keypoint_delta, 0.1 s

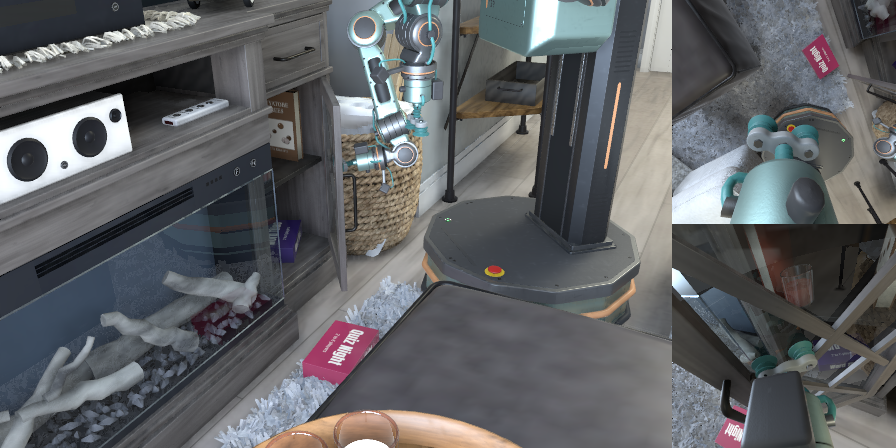R -30 637 1647, -99 16 2, 2 0 100, 40. L 142 409 1233, 0 100 0, -22 0 97, 40. Camera 1095, -2 44 90, 100 4 0

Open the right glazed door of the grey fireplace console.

R499501502500501500500502500 L500500500
